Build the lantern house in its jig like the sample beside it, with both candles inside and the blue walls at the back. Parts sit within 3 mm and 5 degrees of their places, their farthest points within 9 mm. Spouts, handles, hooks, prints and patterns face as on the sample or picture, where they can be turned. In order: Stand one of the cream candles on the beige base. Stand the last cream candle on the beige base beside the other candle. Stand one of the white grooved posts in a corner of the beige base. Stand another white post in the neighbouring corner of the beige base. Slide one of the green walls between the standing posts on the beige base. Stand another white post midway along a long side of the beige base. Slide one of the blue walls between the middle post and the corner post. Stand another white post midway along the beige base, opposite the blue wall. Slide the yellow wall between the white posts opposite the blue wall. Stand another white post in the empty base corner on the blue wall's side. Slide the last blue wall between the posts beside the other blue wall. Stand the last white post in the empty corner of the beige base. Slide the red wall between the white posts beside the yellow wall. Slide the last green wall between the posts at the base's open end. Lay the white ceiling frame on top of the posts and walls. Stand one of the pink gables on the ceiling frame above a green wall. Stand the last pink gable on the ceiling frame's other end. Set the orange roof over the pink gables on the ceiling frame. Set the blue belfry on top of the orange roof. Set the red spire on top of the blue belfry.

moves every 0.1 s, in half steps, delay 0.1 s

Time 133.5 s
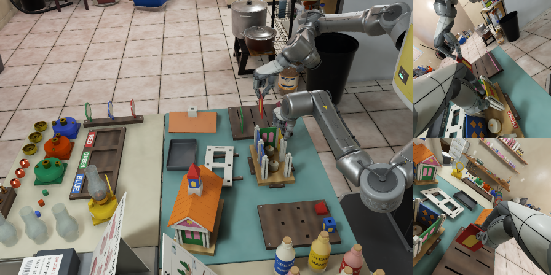C539 R545694550488599498401488495000t518545633i518558635m507549568r489546560e604663636 L561705508499600500514500401009t516467635i517431635m507453574r489456568e602669406

R511454401t504537478e429500413 L513486464t499509500i500491500m499500505r500500503
R518456402498500501500t504537478i509460472e436498408 L521500438499502498500i500495500m499500502
R525458402t504537478e441496406 L527510418m500500502
R534462402t504537478e447496403 L531518406500502500500t500502500
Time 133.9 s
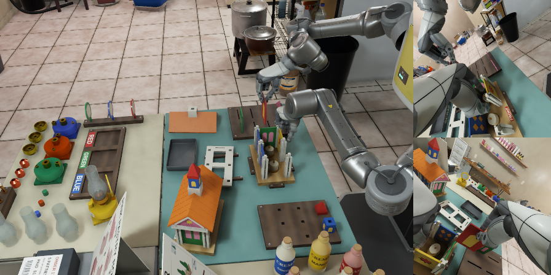C539 R547686532487599497401487496000t518545633i518557635m507549568r489546560e590662617 L564704498500600500513500401021t514475634i517423635m507453579r489456571e608667396

R541466404t504537479e452494401 L531520401500504500500m500500501
R546474406498500501500t504537479e455472406 L534522402
R546482410t504537479e456440414 L532524403499504498500
R544496422t504537479e463434426 L532526403
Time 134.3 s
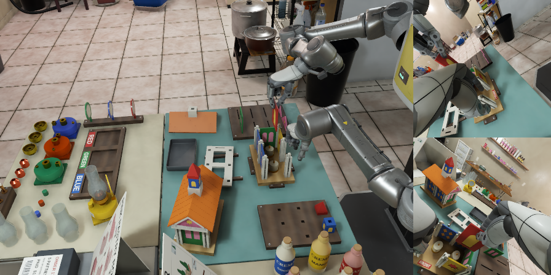C539 R555680511486599497401486496000t518545633i518557635m507549568r489546560e580656597 L570709478500600500511500401022t514476634i516423635m507453580r489456571e624665380

R537510436t504537479e474444441 L531524401500504500500
R526528460t504537479e486462463 L532524403
R515534480t504537479e494480485 L532522403499504498500
R507532495t504537479e499500498 L531524406
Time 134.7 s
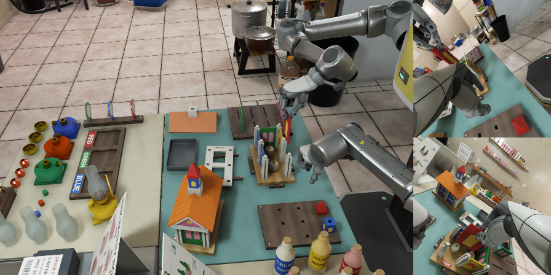C539 R562685498486599497401486496000t518545633i518557635m507549568r489546560e576647588 L577715454500600501508501400022t514476634i516423635m507453580r489456571e640658369

R503522501t504537479e502508499 L531524406497504499500
R502512504t504537479e502506504 L529526407
Rt504537479 L528528414500502500500
Rt504537479 L524528430500502500500
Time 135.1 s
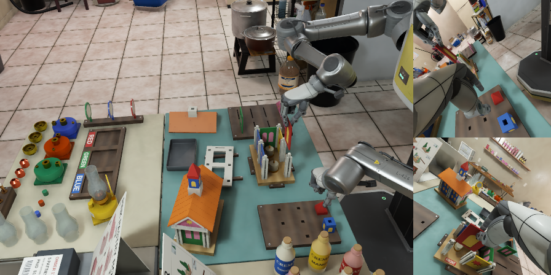C539 R562688498486599497401486496000t518545633i518557635m507549568r489546560e576648588 L582720436500600500507500400022t514476634i516423635m507453580r489456571e653651362

Rt504537479 L519526453
Rt504537479 L507522477
Rt504537479 L502516495
Rt504537479 L501508502
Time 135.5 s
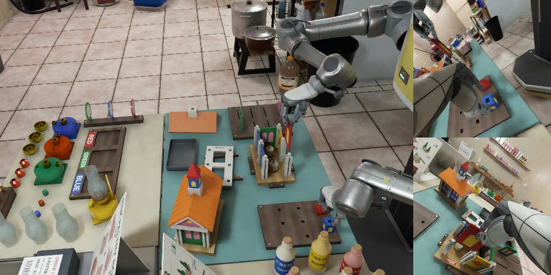C539 R562688498486599497401486496000t518545633i518557635m507549568r489546560e576648589 L585726427500600501506501400022t514476634i516423635m507453580r489456571e657651361

R503498501t504537479
Rt504537479
Rt504537479
Rt504537479
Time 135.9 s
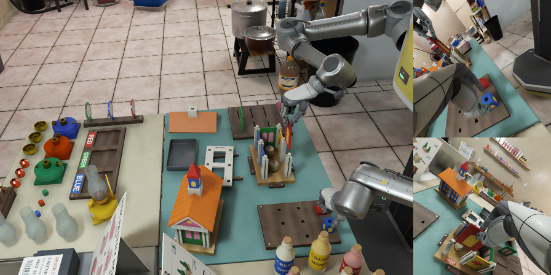C539 R562688498486599497401486496000t518545633i518557635m507549568r489546560e576648588 L585726427500600500506500400022t514476634i516423635m507453580r489456571e657651362

Rt504537479
R502498505t504537479 L502496504
Rt504537479 L502496505
Rt504537479
Rt504537479
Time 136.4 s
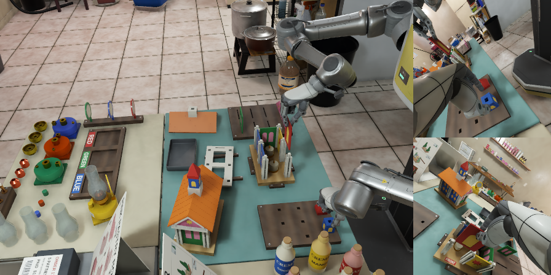C539 R562688499486599497401486496000t518545633i518557635m507549568r489546560e577648589 L585726428500600500506500400022t514476634i516423635m507453580r489456571e657651362

Rt504537479
Rt504537479
R502500504499502503500t504537479
R502502505t504537479i509459472
R503510507499500503500t504537479
R502518505t504537479
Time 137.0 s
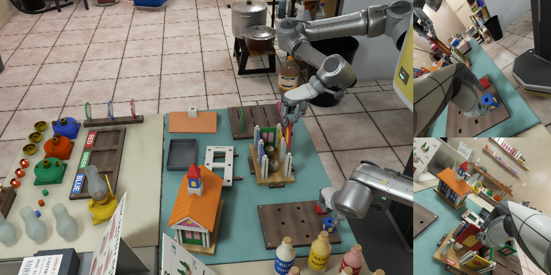C539 R562689499485599496401485497000t518545633i518558635m507549568r489546560e577649589 L585726428500600500506500400022t514476634i516423635m507453580r489456571e657651362

R503520507496500502500t504537479
R502516510489500500500t504537479
R501510508t504537479
R503502501496500500500t504537479
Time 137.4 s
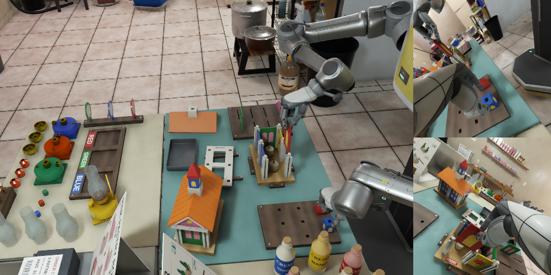C539 R562693500485598492401484497000t518545633i518558635m507549568r489546560e578653593 L585726428500600500506500400022t514476634i516423635m507453580r489456571e657651362

R502504495500500500500t504537479
R502510495504500500500t504537479
R502520495509500500500t504537479
R503528492512500501500t504537479
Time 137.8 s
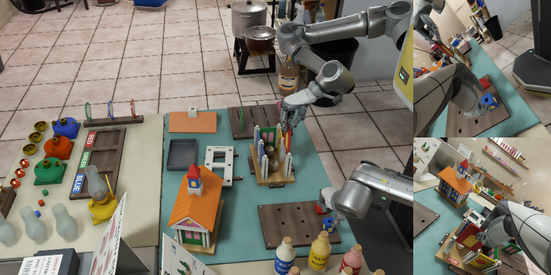C539 R562696499485599495401485497000t518545633i518558635m507549568r489546560e578654590 L585726428500600500506500400022t514476634i516423635m507453580r489456571e657651362

R502538495510500502500t504537479e499508477
R504546498t504537479
R502552504502500499500t504537479
R502558504t504537479
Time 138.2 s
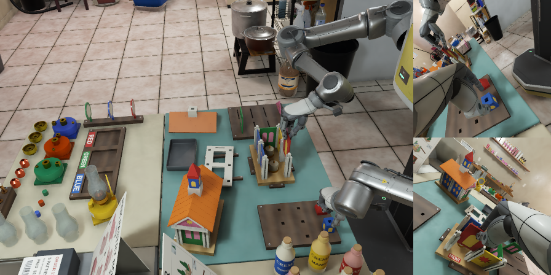C539 R562705498484599499401484496000t518545633i518558635m507549568r489546560e579658587 L585726428500600500506500400022t514476634i516423635m507453580r489456571e656651362

R503558501t504537479
R503556501t504537479e508528499
R503542501t504537479
R501526502t504537479
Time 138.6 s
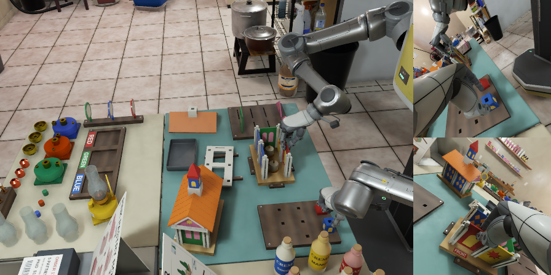C539 R562717498485599500401485496000t518545633i518558635m507549568r489546560e580664587 L585726428500600500506500400022t514476634i516423635m507453580r489456571e657651362

R503510501t504537479
Rt504537479
Rt504536479
Rt503536479
Rt503533483i508462476
Rt501516494i503481492
R501498502t500500499i500501500
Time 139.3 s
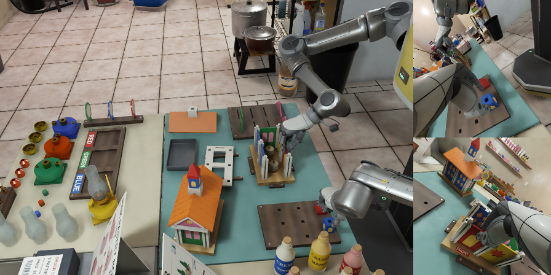C539 R562718498485599499401484496000t518544633i519558635m507549568r489546560e581665587 L585726428500600500506500400022t514476634i516423635m507453580r489456571e656651362

R501498502t500500499
R501498502t500499500
R501496502i499500499
R503494503t500499500i500501500
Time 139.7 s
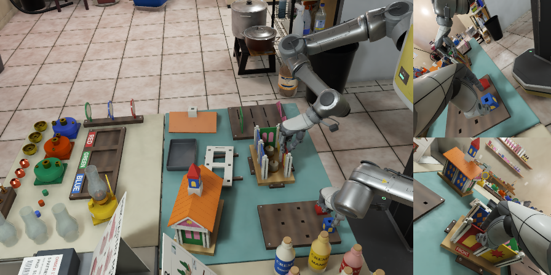C539 R562718498485599499401485496000t517542633i518560635m507549568r489546560e581665587 L585726428500600500506500400022t514476634i516423635m507453580r489456571e656651362

R503484503t499494500i499506500m500500502r500499502
R501474502t499491500i499509500m500501504r500499505
R500460504t499493501i499507500m500499507r500497507
R498450510i499502501m500499504r500498507e492470506
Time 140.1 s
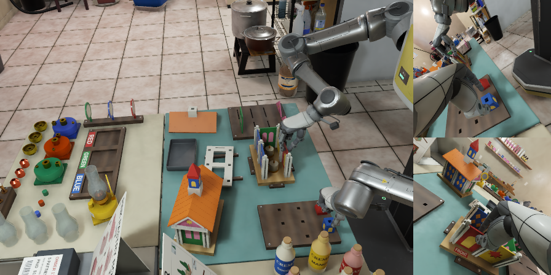C539 R562715498485599499401485496006t516535633i517567635m507549571r489545564e580663587 L585726428500600500506500400022t514476634i516423635m507453580r489456571e657651362

R487452530m500497505r500499506e493460529
R473460553t500501500i499500500m499499506r500500504
R459476577499500498500t500502500i500497499
R451488592t500504500i501495499m500501503
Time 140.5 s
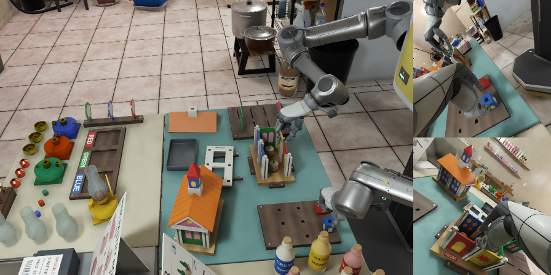C539 R557705508485599499401485496006t516534634i516568635m506546579r489543571e580656598 L585726428500600500506500400022t514476634i516423635m507453580r489456571e656651362

R447498599t500499500i500499500e530472598
R446504602500500500500t500501500i500499500e535470596
R446508600t501509498i501493498m500500498r500500499e539474590
R447512599501500497500t499500500i500501500m499500500r500500501
